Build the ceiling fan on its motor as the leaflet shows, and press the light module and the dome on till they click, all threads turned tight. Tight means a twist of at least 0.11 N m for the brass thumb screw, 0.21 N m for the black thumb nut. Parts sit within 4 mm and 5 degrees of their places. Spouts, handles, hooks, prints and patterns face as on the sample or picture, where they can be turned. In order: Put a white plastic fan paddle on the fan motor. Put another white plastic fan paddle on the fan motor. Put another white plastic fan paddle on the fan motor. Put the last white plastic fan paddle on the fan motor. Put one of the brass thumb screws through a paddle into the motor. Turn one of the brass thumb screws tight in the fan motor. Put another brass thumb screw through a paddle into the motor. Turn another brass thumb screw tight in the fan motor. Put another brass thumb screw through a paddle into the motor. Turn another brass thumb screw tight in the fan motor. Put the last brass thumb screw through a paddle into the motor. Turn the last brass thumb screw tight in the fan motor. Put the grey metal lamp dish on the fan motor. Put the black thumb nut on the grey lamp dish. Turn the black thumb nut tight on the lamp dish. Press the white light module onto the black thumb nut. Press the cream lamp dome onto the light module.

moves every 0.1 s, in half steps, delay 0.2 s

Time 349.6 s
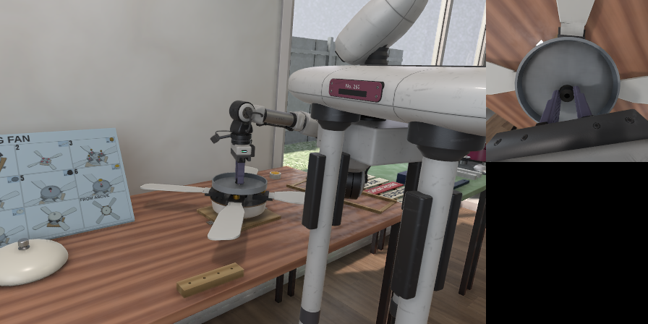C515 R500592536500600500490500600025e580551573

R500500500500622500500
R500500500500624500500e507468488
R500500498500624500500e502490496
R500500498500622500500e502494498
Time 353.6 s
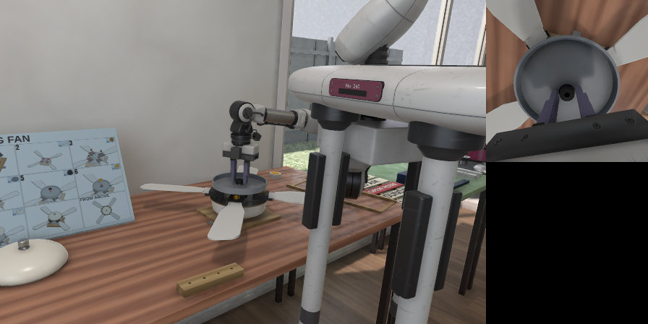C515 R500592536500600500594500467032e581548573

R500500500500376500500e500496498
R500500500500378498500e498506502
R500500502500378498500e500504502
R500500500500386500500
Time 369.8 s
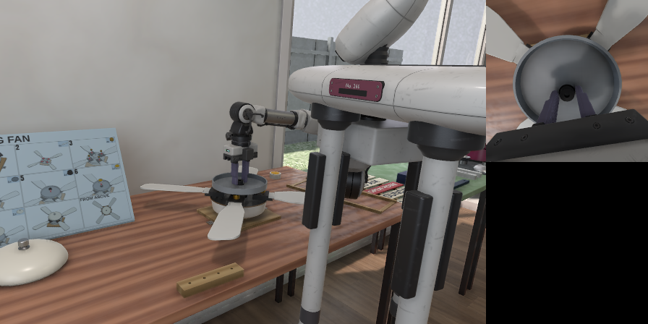C515 R500593536500600500567500574032e581549573

R500500500500472500500
hold
hold
R500500500500502500482
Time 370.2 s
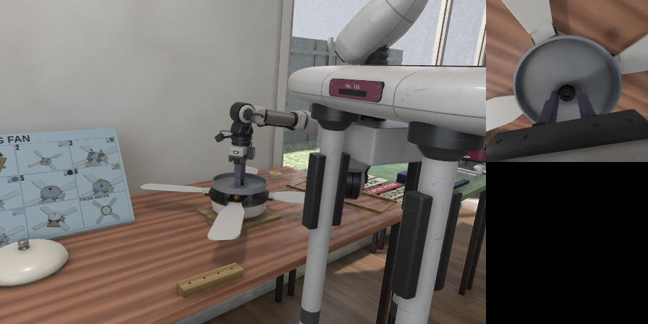C515 R501593536500600500529500596032e581550573

R500500500500510500500
R500500500500552500500
R500500500500596500500e513448483
R500500500500618500500
R500500500500622500500e509452482
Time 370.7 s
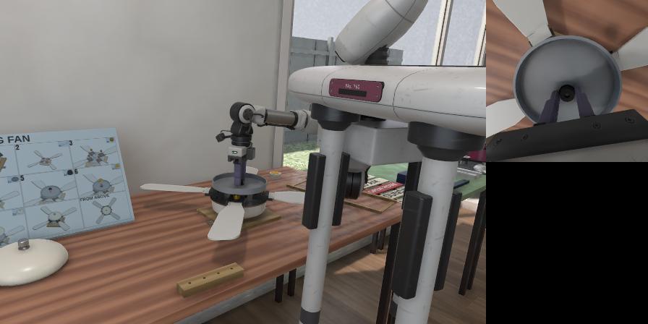C515 R500593536500600500543500590026e582548573

R500500500500622500500e504480492
R500500500500622500500e496498498
R500500500500622500500e500494498
R500500498500622500500e498500500
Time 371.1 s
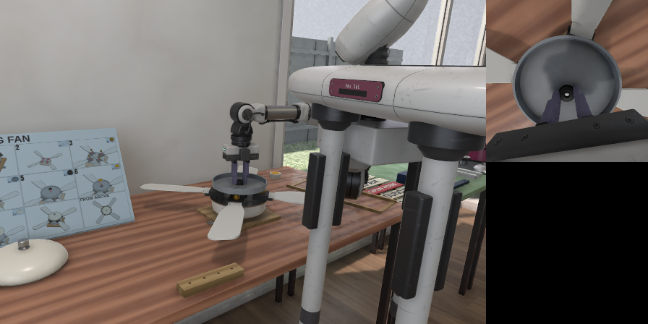C515 R501593536500600500597500524025e584539569

R500500498500622500500e498506502
R500500500500622500500e498502500
R500500500500624500500e498504502
R500500500500624500500e500496498
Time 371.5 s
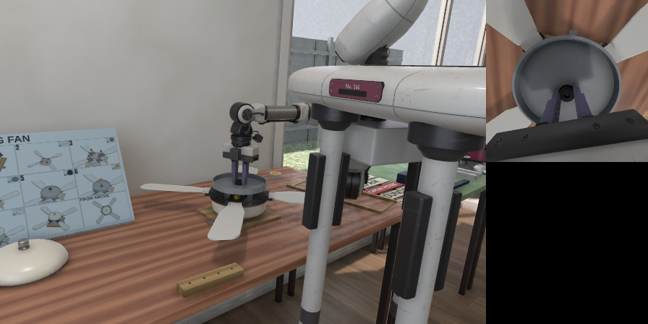C515 R501593536500600500580500439025e584539569

R498500500500622500500e500500500
R498500500500622500500e502498500
R498500500500622500500e500498500
R498500500500624500500e500500500
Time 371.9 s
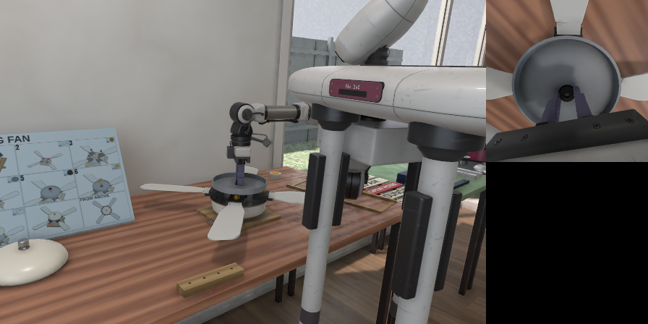C515 R501593536500600500502500400025e584539569

R498500500500624500500e502498500
R498500500500622500500e502506504
R498500500500622500500e500504502
R498500500500622500500e502498500
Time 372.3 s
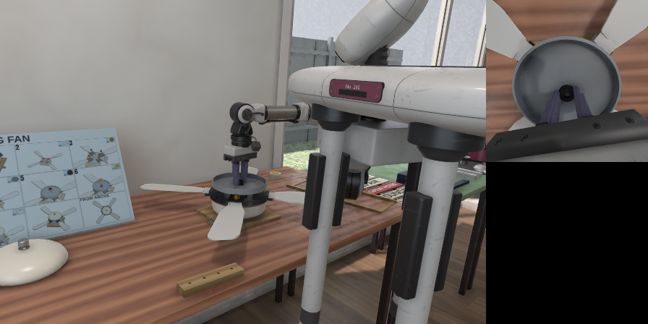C515 R501593536500600500423500436025e584538569

R500500500500622500500e500500500
R500500500500614500510e502496498
R500500500500574500508
R500500500500522500500
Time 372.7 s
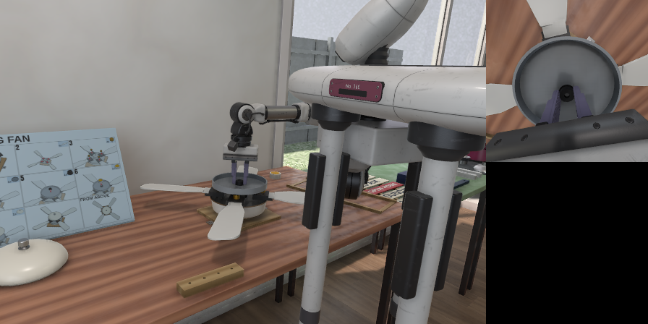C515 R501593536500600500402500520025e584539569

R500500500500458500500
R500500500500406500500e487548519
R500500500500382500500
R500500502500378500500
